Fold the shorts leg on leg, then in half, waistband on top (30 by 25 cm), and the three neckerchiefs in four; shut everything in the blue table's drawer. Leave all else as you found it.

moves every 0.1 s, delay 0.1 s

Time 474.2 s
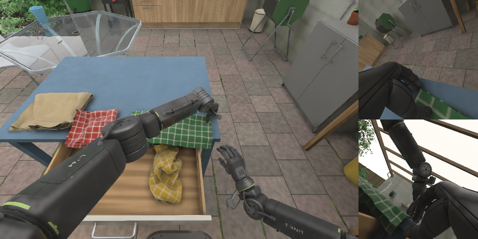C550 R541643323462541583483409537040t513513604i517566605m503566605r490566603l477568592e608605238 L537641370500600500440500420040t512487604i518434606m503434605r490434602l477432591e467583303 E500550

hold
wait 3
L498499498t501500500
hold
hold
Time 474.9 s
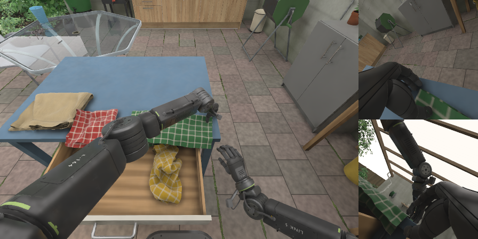C550 R541643323462541583483409537040t513513604i517566605m503566605r490566603l477568592e608605238 L537641370500600500440500420040t513487604i518434605m503434605r490434602l477432591e467583303 E500550

hold
hold
L498499498t500495500i500505500m500505500r500505500l500507500
hold
L497499497i500505500m500505500r500505500l500506500e496497502
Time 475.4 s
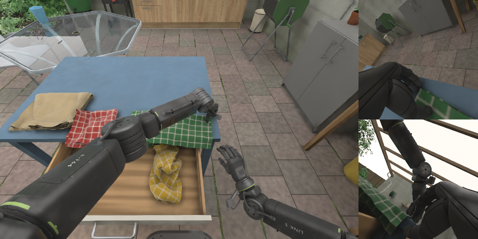C550 R541643323462541583483409537040t513513604i517566605m503566605r490566603l477568592e608605238 L536641370500600500440500420034t513484605i518438606m503438605r490437602l477438591e466583303 E500550

L498499496t500496500i500506500m500505500r500505500l500506500e496495503
L497499496t500496500i500506500m500505500r500505500l500505500
L497499496t500496500i500506500m500505500r500505500l500505500
L497499496t500495500i500506500m500505500r500505500l500505500
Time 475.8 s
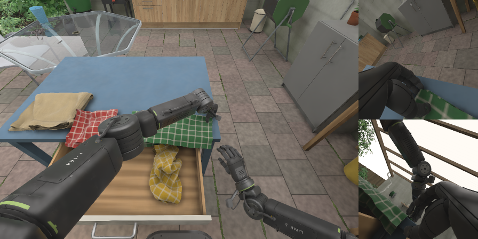C550 R541643323462541583483409537040t513513604i517566605m503566605r490566603l477568592e608605238 L536641369500600500440500420023t513480605i518445606m503444605r490443602l477444591e464582304 E500550

L497499496t500495500i500506500m500505500r500505500l500505500
L497499496t500495500i500506500m500505500r500505500l500505500
L497499496t500495500i500507500m500505500r500505500l500505500
L497500496t500495500i500507500m500505500r500505500l500505500
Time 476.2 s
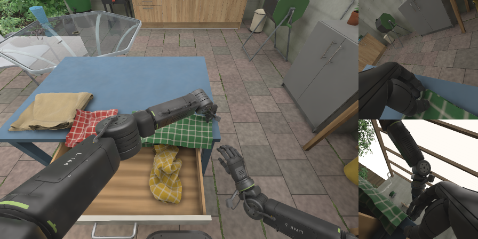C550 R541643323462541583483409537040t513513604i517566605m503566605r490566603l477568592e608605238 L535641368500600500440500420011t513475605i518452606m503450605r490450602l476450591e462583304 E500550

L497499496t500495500i500507499m500505500r500505500l500505500
L497499496t500494500i500508498m500506500r500506500l500505500
L497499497t500494500m500506500r500506500l501505500
Lt500493499m500506499r500506500l501505500
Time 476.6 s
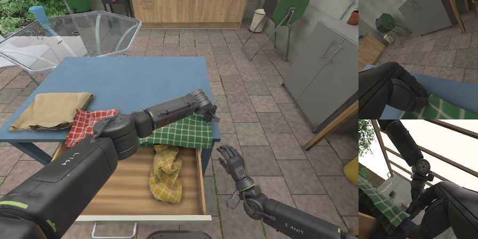C550 R541643323462541583483409537040t513513604i517566605m503566605r490566603l477568592e608605238 L535641367500600500440500420001t513471605i518457606m503457606r490457603l476457592e461583305 E500550

L498500498t500492499m500505499r500505499
Lt500492498m500502499
Lt501486496i499508497m501504498
Lt501480493i498511495m501506497
Lt501479492i498512495
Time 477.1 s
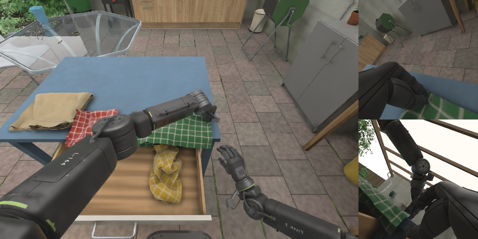C550 R541643323462541583483409537040t513513604i517566605m503566605r490566603l477568592e608605238 L535641367500600500440500420000t513469606i518457606m503459606r490461602l477460592e460583305 E500550

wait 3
Lt502481493
hold
hold
L499497501
L499494503
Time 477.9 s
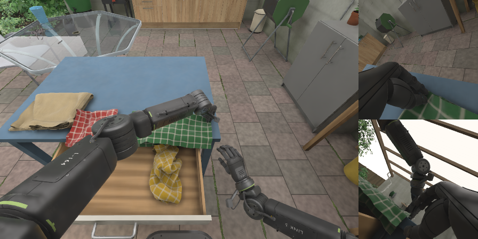C550 R541643323462541583483409537040t513513604i517566605m503566605r490566603l477568592e608605238 L535641367500600500440500420000t512468605i521460605m503459606r490461602l477460592e460583305 E500550

L500492505
L500491507e507490502
L501491509e510488502
L500492511e512488502
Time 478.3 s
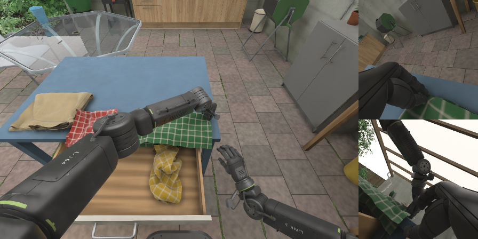C550 R541643323462541583483409537040t513513604i517566605m503566605r490566603l477568592e608605238 L535639369500600500440500420000t512467605i521460605m503459606r490461602l477460592e462581305 E500550

L500493513e515490500
L500494513
L500496512
L500497510
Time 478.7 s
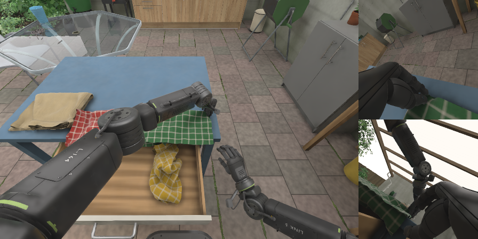C550 R541643323462541583483409537040t513513604i517566605m503566605r490566603l477568592e608605238 L535637374500600500440500420000t512467605i521460605m503459606r490461602l477460592e467578305 E500550

L500498506
hold
hold
hold
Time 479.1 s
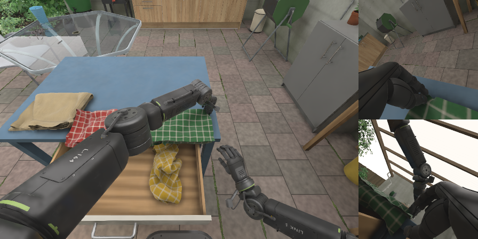C550 R541643323462541583483409537040t513513604i517566605m503566605r490566603l477568592e608605238 L535636376500600500440500420000t513467605i521460605m503459606r490461602l477460592e470577304 E500550

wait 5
L498499499
hold
hold
hold
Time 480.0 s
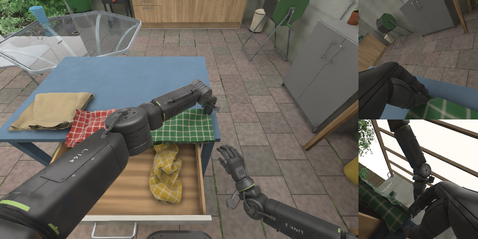C550 R541643323462541583483409537040t513513604i517566605m503566605r490566603l477568592e608605238 L535636376500600500440500420000t513467605i521460605m503459606r490461602l477460592e470577304 E500550

L499499499501500500500
L499499501503500498500
L499499503505500497500
L499499505507500495500
L499499507509500493500
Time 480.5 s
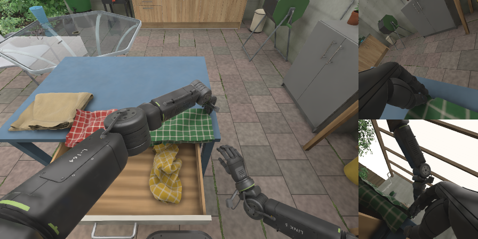C550 R541643323462541583483409537040t513513604i517566605m503566605r490566603l477568592e608605238 L535636377502600503440504420000t513467605i521460605m503459606r490461602l477460592e469578305 E500550

L499500509510500492500
L499501510511500491500
L499501511512500491500
L499500510512500491500
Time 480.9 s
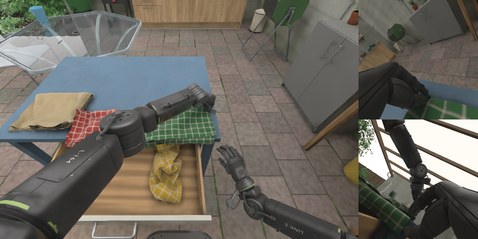C550 R541643323462541583483409537040t513513604i517566605m503566605r490566603l477568592e608605238 L536637381511598514441518421000t512467605i521460605m503459606r490461602l477460592e465581305 E500550

L499500510512500491500
L498501509511500491500
L499501509510500492500
L499500507508500494500
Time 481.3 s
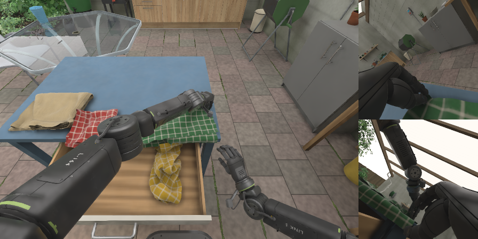C550 R541643323462541583483409537040t513513604i517566605m503566605r490566603l477568592e609605238 L536637385520594527443534425000t512467605i521460605m503459606r490461602l477460592e464584303 E500550

hold
L499499501503500498500
hold
hold
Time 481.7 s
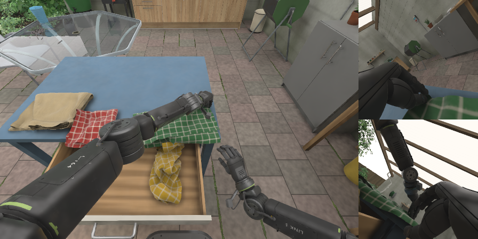C550 R541643323462541583483409537040t513513604i517566605m503566605r490566603l477568592e608605238 L536637387524591532445540427000t512467605i521460605m503459606r490461602l477460592e465585303 E500550

hold
R501500501t500503500i500497500m500497500r500497500l500499500
R502500503501501500500t500505500i500495500m500495500r500494500l500497500
R503501505502502501500t500505500i500495500
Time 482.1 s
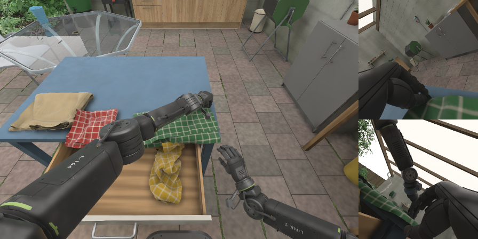C550 R541643323462540583483408537035t513515604i517563605m503563605r490563603l477567592e608605238 L536637387525591533445541427000t512467605i521460605m503459606r490461602l477460592e465585303 E500550

R503501507502503501500t500502500i500499500m500499500l500495500
R503501509503504501500t500506499i500497500m500499500
R503501511503504501500t499500500i500499500
R502501513503504501500t500505499i500496499m500498499
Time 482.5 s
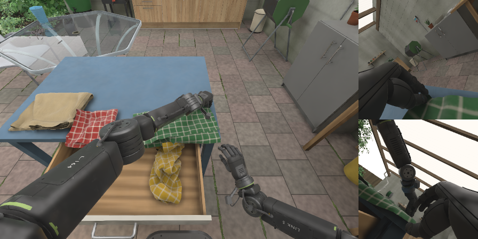C550 R542643326464537586486407534028t513520604i517560605m503561605r490560603l477562592e606607239 L536637387525591533445541427000t512467605i521460605m503459606r490461602l477460592e465585303 E500550

R501501515503504501500t500499500i501500500m500499500
R500500516t500504500i500498500
R499500516502503501500t500498501i500501501
R498499516i500501500
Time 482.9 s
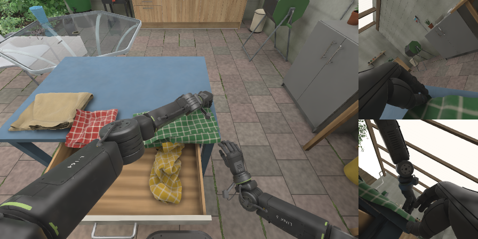C550 R543644332467535588488406532025t513521604i518558605m503560605r490560603l477562592e604609242 L536637387525591533445541427000t512467605i521460605m503459606r490461602l477460592e465585303 E500550

R496499516
R496499515t500499500
R495499513
R497500509
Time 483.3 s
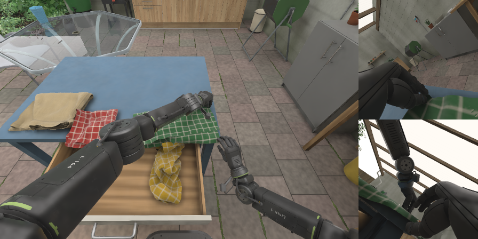C550 R542644337468534588489406532028t513519605i518560605m503560605r490560603l477562592e601611245 L536637387525591533445541427000t512467605i521460605m503459606r490461602l477460592e465585303 E500550

R498499504
hold
hold
Rt500503500i500498500m500498500r500496500l500498500
Rt500506500i500496500m500495500r500494500l500496500
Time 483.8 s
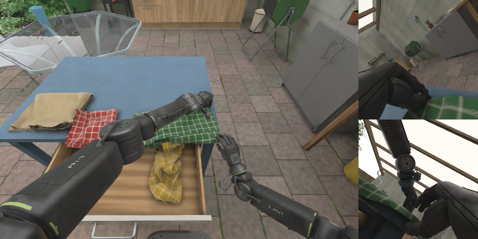C550 R542644338468534588489406532027t513520605i518559605m503559605r490559603l477561592e601611246 L536637387525591533445541427000t512467605i521460605m503459606r490461602l477460592e465585303 E500550

Ri500496500r500494500
Rt500505500i500496500m500495500r500494499l500495500
Rt500505500i500496500m500495500r500494500l500495500
Rt500505500i500496500m500495500r500494500l500494500
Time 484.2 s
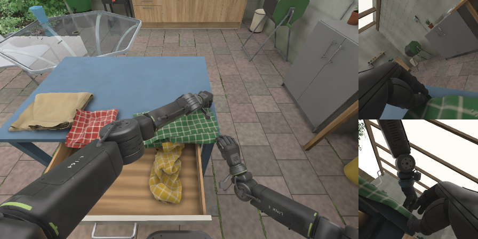C550 R542644338468534588489406532015t513526605i518554605m503553605r490551602l477555592e601611246 L536637387525591533445541427000t512467605i521460605m503459606r490461602l477460592e465585303 E500550

Rt500505500i500496500m500495500r500495500l500494500
Rt500505500i500496500m500495500r500494500l500494500
Rt500505500i500496500m500495500r500494500l500494500
Rt500505500i500495500m500495500r500494500l500494499
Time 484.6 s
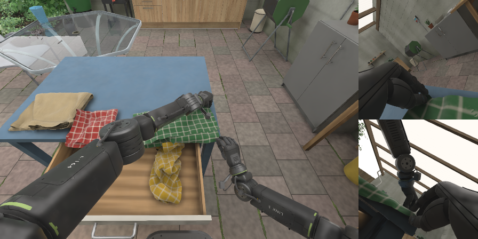C550 R542644338468534588489406532003t513532605i518549605m503547605r490544603l476548592e601611246 L536637387525591533445541427000t512467605i521460605m503459606r490461602l477460592e465585303 E500550

Rt500505500i500495500m500495500r500494499l500494499
Rt500506500i500495500m500495500l500494500
Rt500506500i500495500m500495500r500498500
Ri500494499m500495500
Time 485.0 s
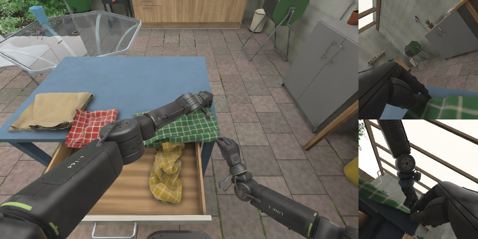C550 R542644338468534588489406532000t513536606i518545606m503542606r490538602l476541592e601611246 L536637387525591533445541427000t512467605i521460605m503459606r490461602l477460592e465585303 E500550

Ri500493498m500496499
Rt501511497i499495498m500497498
R499499500t501517494i498493497m501496497
Rt502522492i498491496m501495497
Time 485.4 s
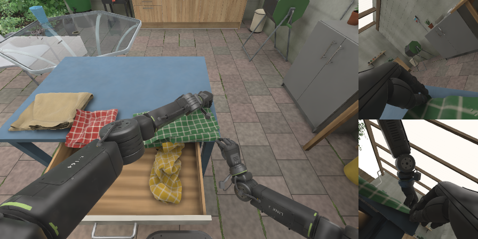C550 R542644338468534588489406532000t512536605i518542605m503540606r490538602l476540592e601611246 L536637387525591533445541427000t512467605i521460605m503459606r490461602l477460592e465585303 E500550

hold
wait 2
R499499500
R499498500
hold
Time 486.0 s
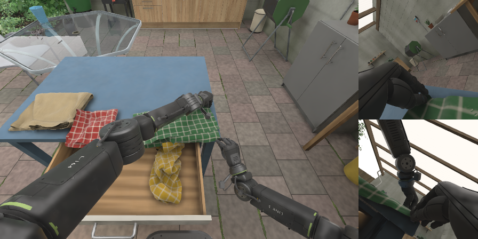C550 R542644339468534588489406532000t511537605i517542605m504540606r490538602l476540592e601611246 L536637387525591533445541427000t512467605i521460605m503459606r490461602l477460592e465585303 E500550

R499498500
hold
R499498500
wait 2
R499499500
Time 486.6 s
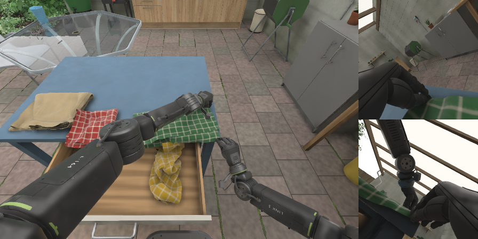C550 R541643339468534588489406532000t511537605i517542605m504539605r490538602l476540592e601611246 L536637387525591533445541427000t512467605i521460605m503459606r490461602l477460592e465585303 E500550

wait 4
L499498496499500501500
L499497494497500502500
L499496491495500504500
L500497490494500505500
L500497488493500505500
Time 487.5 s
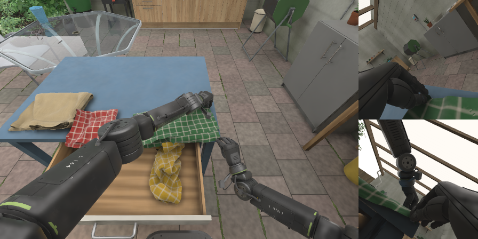C550 R541643339468534588489406532000t511537605i517542605m504539605r490538602l476540592e601611246 L536637386522593529444537426000t512467605i521460605m503459606r490461602l477460592e463584304 E500550

L500498488492500505500
L500499487492500506500
L500500487492500506500
L501501487492500506500
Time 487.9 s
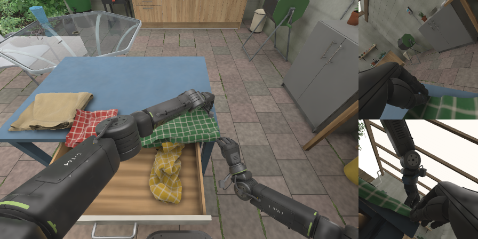C550 R542643339468534588489406532000t511537605i517542605m504539605r490538602l476540592e601611246 L536637382516596521442527423000t512467605i521460605m503459606r490461602l477460592e463583304 E500550

L501501488493500505500
L501502490494500504500
L501502491495500504500
hold
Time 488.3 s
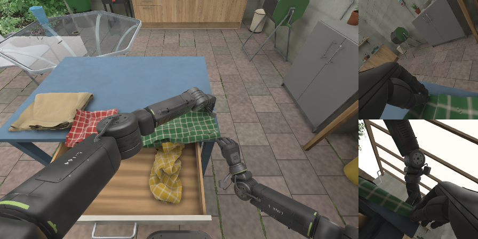C550 R541643339468534588489406532000t511537605i517542605m504539605r490538602l476540592e601611246 L537638378510599514441517421000t512467605i521460605m503459606r490461602l477460592e464581304 E500550

hold
hold
hold
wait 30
L500499500502501498500
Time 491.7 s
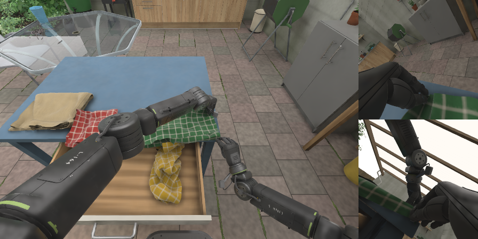C550 R541643339468534588489406532000t511537605i517542605m504539605r490538602l476540592e601611246 L537638377508599511440514421000t512467605i521460605m503459606r490461602l477460592e465581304 E500550

L502499501504501497500
L503499503506501495500
L504499505507502494500
L505499506508502493500
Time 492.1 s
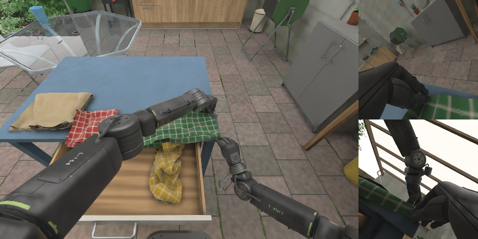C550 R541643339468534588489406532000t512537605i517542605m504539605r490538602l476540592e601611246 L538638379513598517440521423000t512467605i521460605m503459606r490461602l477460592e464582304 E500550

L506499506509502493500
L506499506509502493500
L505499505509502493500
L505499505508502494500
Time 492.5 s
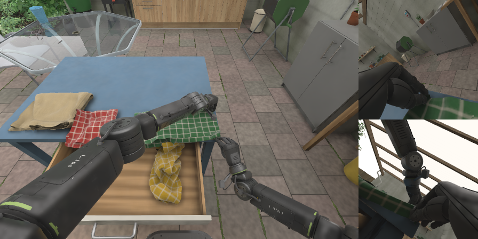C550 R541643339468534588489406532000t512537605i517542605m504539605r490538602l476540592e601611246 L541638381521594526440533427000t512467605i521460605m503459606r490461602l477460592e465584303 E500550

L504499503507502495500
L503499501505501496500
hold
L499499499
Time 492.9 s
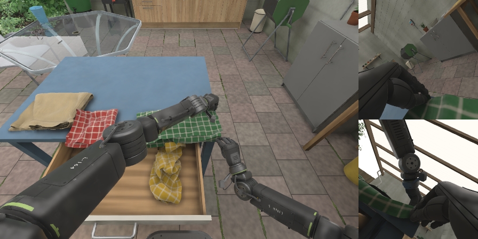C550 R541643339468534588489406532000t512537605i517542605m504539605r490538602l476540592e601611246 L542638383526591531441540430000t512467605i521460605m503459606r490461602l477460592e466586302 E500550

hold
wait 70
R500499496499499499500
R501498493498498499500t502514495i500496498m500500499r499504501l499504500
R503498490497498498500t501497499i501507500m499511500r499515502l498513501
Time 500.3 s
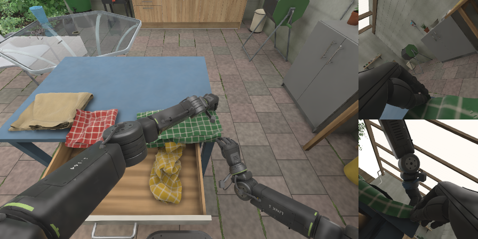C550 R542643338467535588488406533000t512537605i517542605m504540606r489539603l476541592e602611245 L542638383526591531441541430000t512467605i521460605m503459606r490461602l477460592e466586302 E500550

R505497489497497498500t501483500i501515501m500518500r499522501l500521500
R508495491496497498500t501483499i500515500m500514500r500514499
R510494494496495498500t500485500i500512500m500511500r501507498l501508499
R512492498496494498500i500506499r501504499l501504499
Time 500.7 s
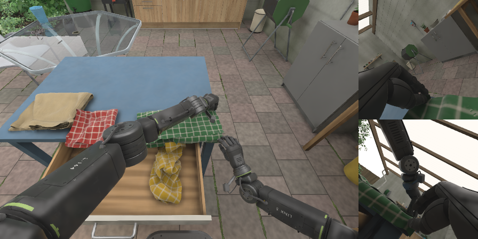C550 R544642335465540585485408536023t513522605i518558606m503557605r489557602l476560592e606607244 L542638383526591531441541430000t512467605i521460605m503459606r490461602l477460592e466586302 E500550

R513490501496494498500t500496500
R514488502496494498500l501502500
R513488503496494498500
R511489505496493498500
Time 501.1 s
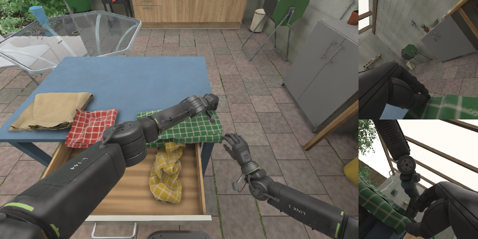C550 R549639336460544580480410540029t512518605i518560605m503560605r490561602l477563592e612600245 L542638383526591531441541430000t512467605i521460605m503459606r490461602l477460592e466586302 E500550

R510491507497493498500
R508492510497493499500
R507494510497494499500
R505495510498495499500
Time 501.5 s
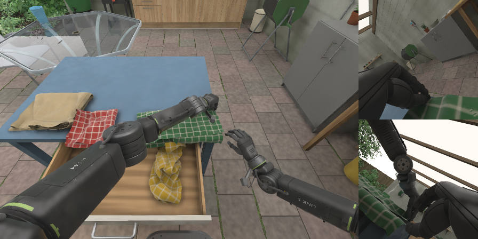C550 R552637339455548575475412541030t512518605i518561605m503560605r490561602l477563592e615595248 L542638383526591531441541430000t512467605i521460605m503459606r490461602l477460592e466586302 E500550

R504496509498497498500
R502497506499498499500
R501498503
hold
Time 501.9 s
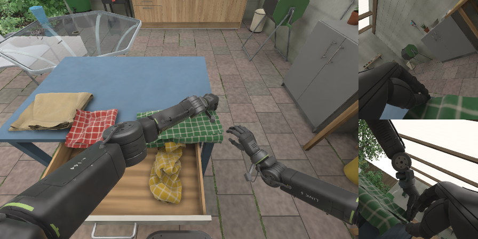C550 R553636341453550573473413542030t512518605i518561605m503560605r490561602l477563592e615593250 L542638383526591531441541430000t512467605i521460605m503459606r490461602l477460592e466586302 E500550

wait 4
R498499498
hold
hold
hold
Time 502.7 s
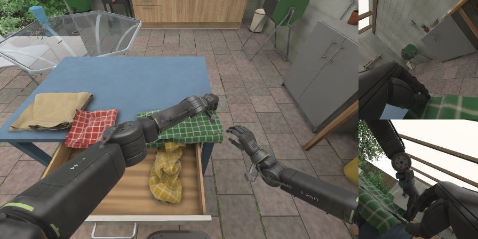C550 R552636341453550573473413542030t512518605i518561605m503560605r490561602l477563592e615593250 L542638383526591531441541430000t512467605i521460605m503459606r490461602l477460592e466586302 E500550

R498502501
R497506504
R496509507e494504512
R495511509e493503517
R494509512e493501519
